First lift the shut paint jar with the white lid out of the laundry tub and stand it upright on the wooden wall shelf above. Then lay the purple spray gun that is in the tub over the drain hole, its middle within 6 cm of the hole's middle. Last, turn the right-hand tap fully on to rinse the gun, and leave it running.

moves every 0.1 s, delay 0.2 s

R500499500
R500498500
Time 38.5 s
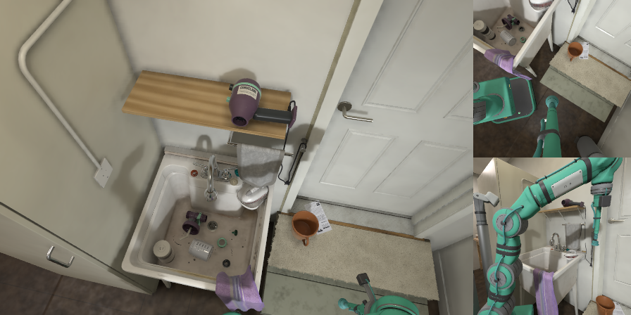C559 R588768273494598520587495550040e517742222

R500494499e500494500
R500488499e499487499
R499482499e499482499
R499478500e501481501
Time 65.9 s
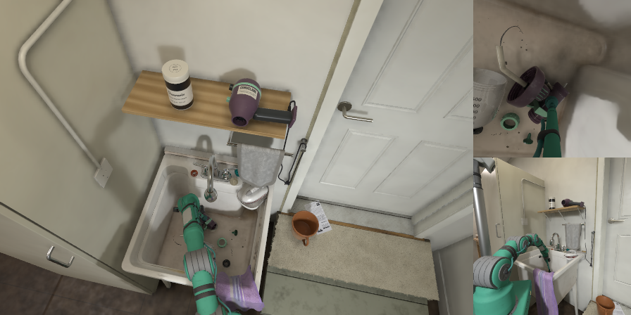C559 R458902393516598512482490598000e468776305

R520504493500516501500
R516506494500512503500
R512507495499508504500
R508506497499505503500
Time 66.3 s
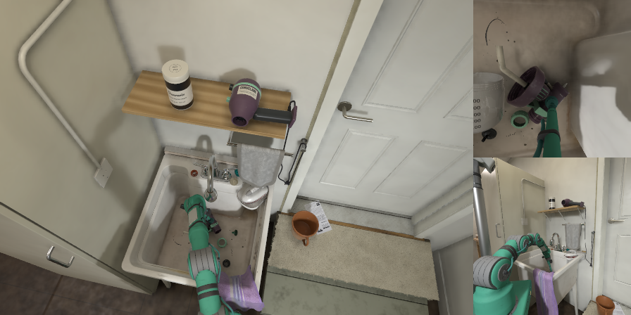C559 R468904390518598509507490599000e471775305

R504504499500503503500
R502502499
hold
hold
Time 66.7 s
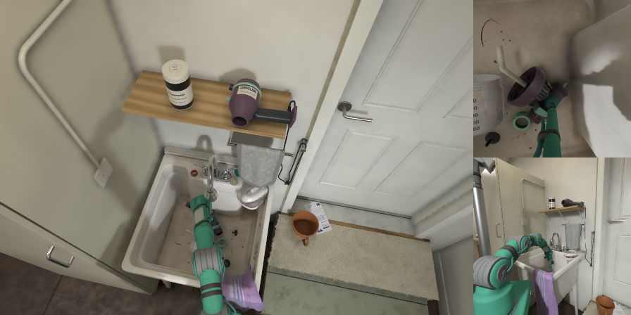C559 R470906390514599507515491598000e475776306

R501503499500500500530
hold
hold
hold
R501501498
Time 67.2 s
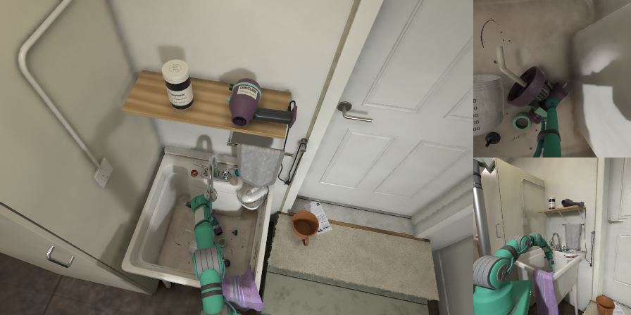C559 R470906390513599506515492598000e475776306

hold
R501499498
R501496498501499499500
R501494498503497498500
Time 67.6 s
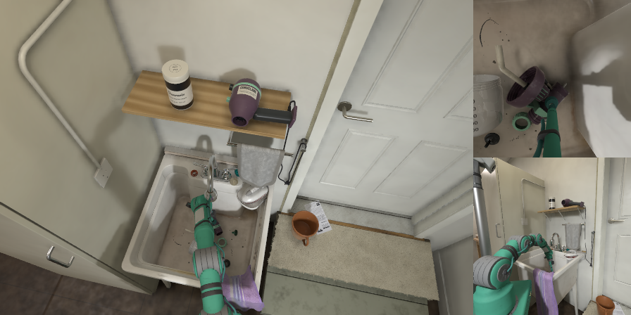C559 R470906390514599507515491598040e475776306

R500493498504496497500
R499491498506495496500
R498489498509493495500
R498485498511492494500
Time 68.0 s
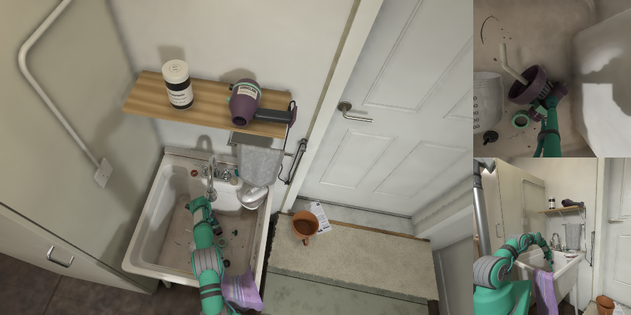C559 R470904389516598511511487599040e474772305

R498482497513492493500
R499477496513493495500
R503470495512498499500
R506464495511502501500
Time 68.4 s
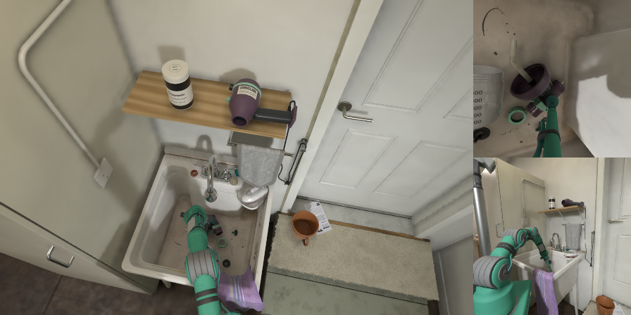C559 R469898388523592531497469595040e471758296

R508459494508506505500
R511455493506511510500
R514452493505513512500
R515453492505514512500
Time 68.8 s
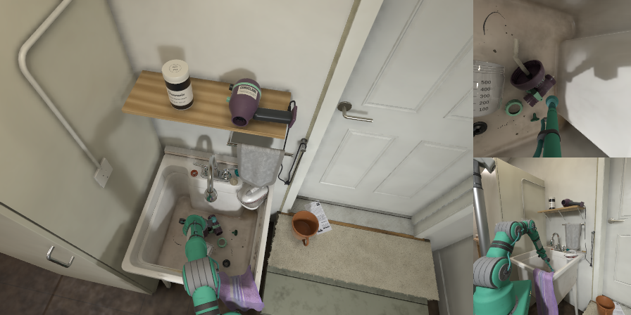C559 R472884386521588543501456590040e473747289

R514452493505514512500
R515452493504514512500
R514452493504513512500
R514453492505513512500
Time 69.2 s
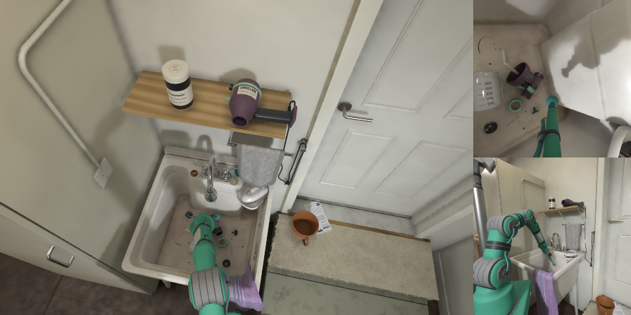C559 R478863383514587547527451583040e481731278

R514452493505514512500
R514452493504514512500
R514453494504513512500
R514453496505513512500
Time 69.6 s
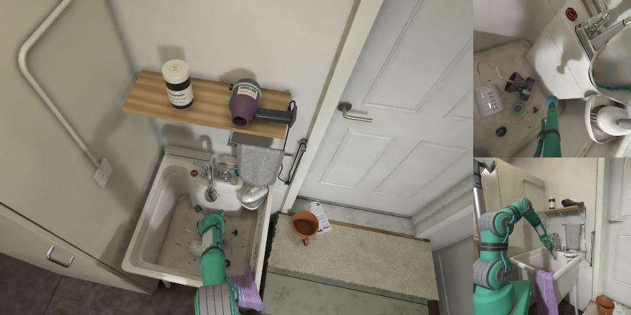C559 R485840380507585553555453569040e489715262

R514453505506513512500
R514455516506512511500
R512463531506510508500
R509474543506507506500
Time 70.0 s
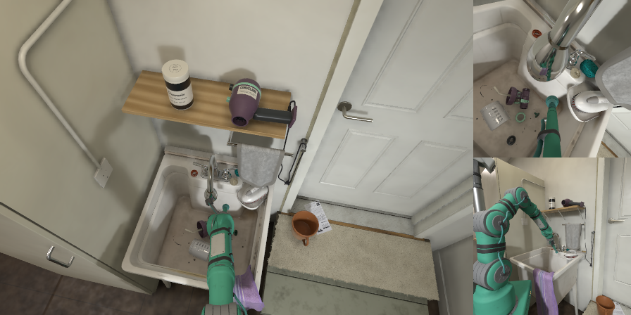C559 R491819381502581559576460552040e493708253

R506484550505505503500
R504491552505503501500
R503495551505501500500
R503496547505500499500
